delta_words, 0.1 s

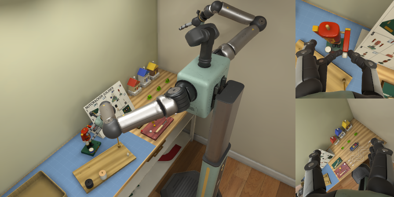R 283 736 1666, -44 77 47, 90 36 24, 126, tips 0 -75 145, 23 74 147, 0 74 147, -23 74 147. L -405 1177 1119, -55 82 18, 30 -1 95, 10, tips 0 16 145, 23 -77 145, 0 -12 146, -23 -86 142. Base. Camera 1366, -2 64 77, 100 4 0

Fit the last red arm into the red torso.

R left 1 L down 8 near 1 tipaway 3 tipleft 8 close 10t500488495i500500499m500519491r500498498 B500500500
